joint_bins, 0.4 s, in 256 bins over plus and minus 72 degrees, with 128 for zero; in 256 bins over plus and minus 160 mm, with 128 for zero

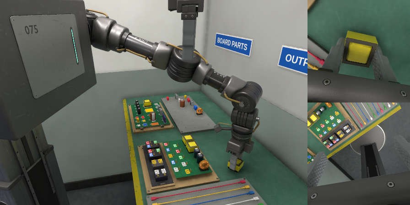R joints 151 -7 -132 96 -30 55 -159, 457 8 488, 0 0 -100, 0 -100 0, 110. L joints 73 3 -110 24 -66 11 84, 646 211 22, 0 0 -100, 54 84 0, 43. Torso joints 840. Base. Camera 473 -439 564, -20 89 -42, 98 20 -3

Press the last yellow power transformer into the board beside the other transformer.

128 128 128 128 128 128 128 255 130 133 134 139 125 121 131 76 128 128 128 128
